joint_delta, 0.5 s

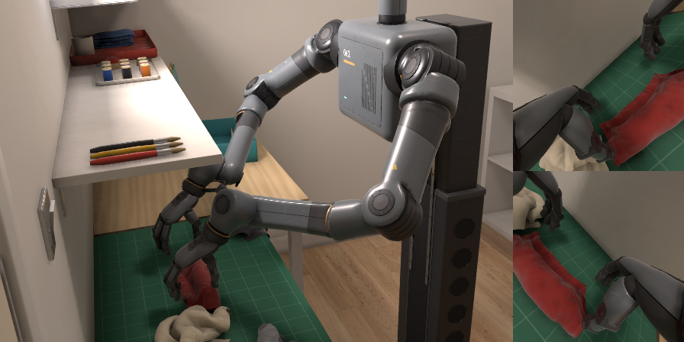R joints 37 48 -70 98 20 -51 64, 575 -125 850, -3 -2 -100, 98 20 -3, 68, tips 17 4 123, 27 89 125, 6 89 125, -16 89 121. L joints 30 34 -59 93 13 -58 60, 578 76 847, -3 0 -100, -99 15 3, 70, tips 16 -4 124, 28 -90 125, 6 -90 124, -16 -90 121. Torso joints 756. Base. Camera 732 1206 1581, -25 -89 -38, -95 29 -6

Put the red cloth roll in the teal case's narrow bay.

R459488516541428412598520t500489500i501510500m500511500r499511500 L470511499542461482533520t501510500i501490500m500490500r499490500 B500500500
